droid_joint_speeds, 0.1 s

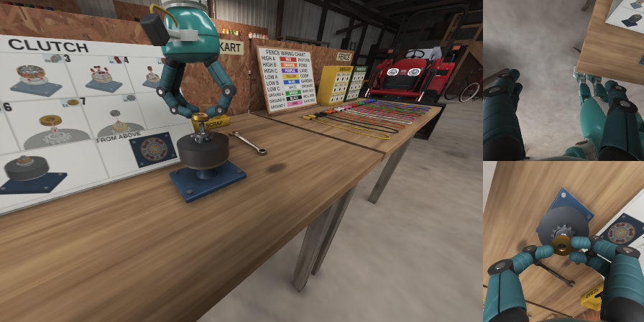R joints 87 70 -70 111 95 -88 29, 434 -227 136, 0 -1 -100, 86 51 -1, 22, tips 0 -23 129, 12 18 130, -12 15 130. L joints 131 79 -88 76 -64 115 -62, 445 355 426, 0 0 -100, 0 -100 0, 126, tips 0 75 145, 12 -74 147, -12 -74 147. Torso joints 475. Base. Head -46 30. Camera 171 -65 213, 60 -62 -50, -72 -70 0

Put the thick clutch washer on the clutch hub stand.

[-0.04, -0.04, -0.02, -0.03, -0.05, 0.04, 0.00, 0.94, 0.000, 0.000, 0.000, 0.000, 0.000, 0.000, 0.000, 0.000, 0.000, 0.00, 0.00, 0.00, 0.00, 0.00, 0.00, 0.00, 0.00, 0.000, 0.000, 0.000, 0.000, 0.000, 0.000, 0.000, 0.000, 0.000, 0.000, 0.000, 0.000, 0.00, 0.00, 0.00]
